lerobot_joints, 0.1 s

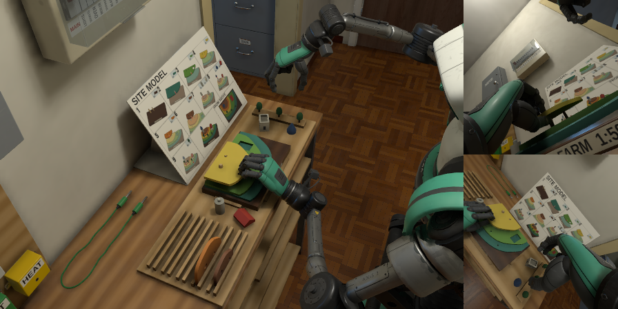R joints 74 61 -48 113 71 -81 25, 522 -213 215, -1 0 -100, 94 35 -1, 60, tips 15 9 124, 24 84 126, 6 85 125, -10 40 66, -22 39 60. L joints 48 24 -83 93 -75 -78 108, 567 9 89, 98 2 -22, -22 0 -98, 2, tips 15 -22 126, 20 -39 110, 5 -39 109, -10 -40 108, -20 -39 94. Torso joints 231. Base. Camera 190 780 973, 33 -63 -70, -90 -43 -4
{"right_j1.pos": 74.3, "right_j2.pos": 60.7, "right_j3.pos": -48.0, "right_j4.pos": 113.2, "right_j5.pos": 71.2, "right_j6.pos": -80.7, "right_j7.pos": 25.0, "right_grip.pos": 63, "right_thumb_x.pos": 15.0, "right_thumb_y.pos": 9.2, "right_thumb_z.pos": 124.3, "right_index_x.pos": 23.7, "right_index_y.pos": 84.1, "right_index_z.pos": 125.6, "right_middle_x.pos": 5.8, "right_middle_y.pos": 84.8, "right_middle_z.pos": 125.4, "right_ring_x.pos": -9.7, "right_ring_y.pos": 39.7, "right_ring_z.pos": 65.8, "right_little_x.pos": -21.6, "right_little_y.pos": 39.4, "right_little_z.pos": 60.1, "left_j1.pos": 47.6, "left_j2.pos": 24.1, "left_j3.pos": -82.8, "left_j4.pos": 92.9, "left_j5.pos": -75.1, "left_j6.pos": -78.3, "left_j7.pos": 108.0, "left_grip.pos": 2, "left_thumb_x.pos": 15.3, "left_thumb_y.pos": -22.2, "left_thumb_z.pos": 125.9, "left_index_x.pos": 19.9, "left_index_y.pos": -38.8, "left_index_z.pos": 110.3, "left_middle_x.pos": 5.1, "left_middle_y.pos": -39.5, "left_middle_z.pos": 108.7, "left_ring_x.pos": -10.3, "left_ring_y.pos": -40.2, "left_ring_z.pos": 108.2, "left_little_x.pos": -19.7, "left_little_y.pos": -39.0, "left_little_z.pos": 93.9, "t1.pos": 230.8, "forward.pos": 0.0, "left.pos": 0.0, "turn_left.pos": 0.0}

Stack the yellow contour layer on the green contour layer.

{"right_j1.pos": 74.2, "right_j2.pos": 60.7, "right_j3.pos": -48.0, "right_j4.pos": 113.1, "right_j5.pos": 71.2, "right_j6.pos": -80.6, "right_j7.pos": 25.0, "right_grip.pos": 63, "right_thumb_x.pos": 14.3, "right_thumb_y.pos": 9.2, "right_thumb_z.pos": 124.3, "right_index_x.pos": 23.8, "right_index_y.pos": 84.3, "right_index_z.pos": 125.6, "right_middle_x.pos": 5.8, "right_middle_y.pos": 84.6, "right_middle_z.pos": 125.3, "right_ring_x.pos": -9.8, "right_ring_y.pos": 39.7, "right_ring_z.pos": 65.7, "right_little_x.pos": -21.4, "right_little_y.pos": 39.5, "right_little_z.pos": 60.0, "left_j1.pos": 47.4, "left_j2.pos": 24.2, "left_j3.pos": -82.5, "left_j4.pos": 93.3, "left_j5.pos": -73.9, "left_j6.pos": -77.7, "left_j7.pos": 107.4, "left_grip.pos": 0, "left_thumb_x.pos": 17.4, "left_thumb_y.pos": -47.3, "left_thumb_z.pos": 119.8, "left_index_x.pos": 18.0, "left_index_y.pos": -29.9, "left_index_z.pos": 102.6, "left_middle_x.pos": 5.3, "left_middle_y.pos": -33.6, "left_middle_z.pos": 103.6, "left_ring_x.pos": -10.5, "left_ring_y.pos": -41.1, "left_ring_z.pos": 108.4, "left_little_x.pos": -19.6, "left_little_y.pos": -39.0, "left_little_z.pos": 93.9, "t1.pos": 230.7, "forward.pos": -0.1, "left.pos": 0.1, "turn_left.pos": 0.0}
